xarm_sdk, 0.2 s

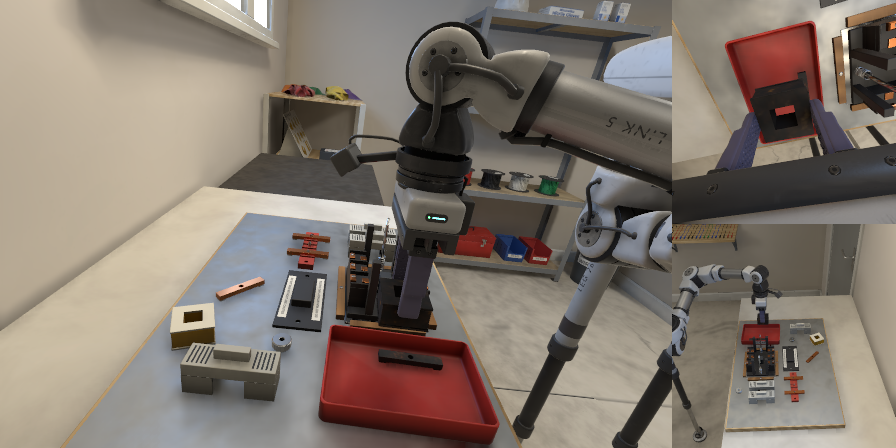R 622 207 161, 0 0 -100, -1 -100 0, 53. Base. Camera 706 539 364, 0 -93 -38, -99 -5 10
arm.set_servo_cartesian([621.7, 206.8, 160.6, 180.0, 0.0, -0.8])
arm.set_gripper_position(413)
base.move(0.0, 0.0, 0.0)

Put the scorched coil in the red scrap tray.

arm.set_servo_cartesian([621.9, 218.1, 122.6, 180.1, -0.2, -1.4])
arm.set_gripper_position(336)
